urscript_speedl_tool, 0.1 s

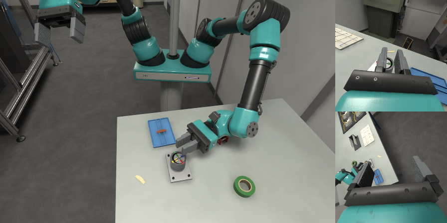R -282 211 476, 2 62 -79, -98 18 12, 94. L 56 481 324, -84 0 -54, -53 2 84, 21. Camera 1431, 1 71 70, 100 -2 0

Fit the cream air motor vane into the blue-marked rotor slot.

speedl(in_tool([-0.049, -0.109, 0.194, -0.10, -0.30, 0.40]), a=5) # right
rq_move(109) # right
speedl(in_tool([0.125, -0.019, -0.123, -0.01, -0.76, 0.00]), a=5) # left
rq_move(89) # left
